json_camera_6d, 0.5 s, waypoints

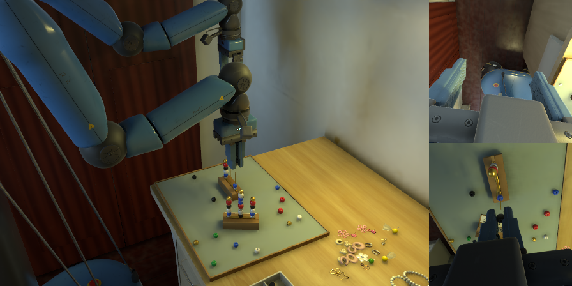R 52 47 1039, 3 86 51, 91 -23 34, 11. L 52 -223 1341, 3 86 51, 37 47 -80, 94. Base. Camera 695, -3 -86 -51
{"right": {"position": [0.052, 0.047, 1.039], "rotation": [-0.414, -0.457, 0.788, 0.910, -0.235, 0.342], "gripper": 0.011}, "left": {"position": [0.052, -0.223, 1.341], "rotation": [0.928, -0.213, 0.305, 0.371, 0.467, -0.802], "gripper": 0.094}, "base": [0.000, 0.000, 0.000]}

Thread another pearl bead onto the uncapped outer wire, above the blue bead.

{"right": {"position": [0.053, 0.058, 1.045], "rotation": [-0.414, -0.457, 0.787, 0.910, -0.234, 0.343], "gripper": 0.008}, "left": {"position": [0.052, -0.223, 1.341], "rotation": [0.928, -0.214, 0.305, 0.371, 0.467, -0.802], "gripper": 0.094}, "base": [0.000, 0.000, 0.000]}
